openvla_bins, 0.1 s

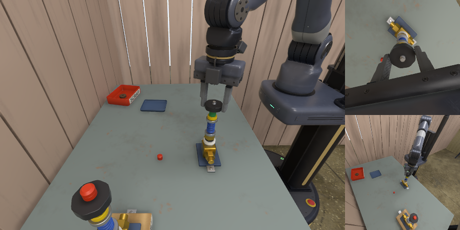R 114 -30 473, 2 83 56, 85 28 -44, 49. Base. Camera 444, -3 -83 -56

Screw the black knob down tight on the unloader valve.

128 128 128 128 125 125 143 128 128 128
